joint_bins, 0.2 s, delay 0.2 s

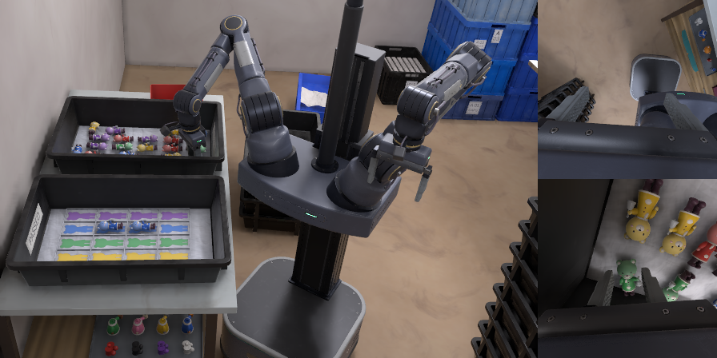R joints -41 -54 -92 137 -83 70 27, 102 -417 48, -13 6 -99, -45 -89 0, 40. L joints -17 -13 -11 103 -22 91 6, 299 301 375, 0 0 -100, 0 -100 0, 110. Torso joints 518. Base. Camera 1458 532 1184, -73 -35 -59, -50 86 9

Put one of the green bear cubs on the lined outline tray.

127 127 126 127 127 128 127 58 128 128 128 128 128 128 128 255 128 128 128 128
